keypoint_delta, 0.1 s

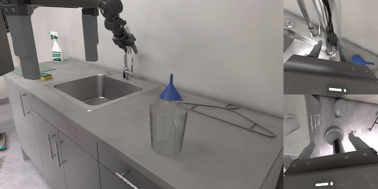R -111 63 302, 0 100 0, -41 0 -91, 110. L -60 187 1177, 34 71 62, 87 0 -49, 55. Camera 1317, 0 36 93, 100 -1 0

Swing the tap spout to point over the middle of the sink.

R500500500 L500499499465500520535501481
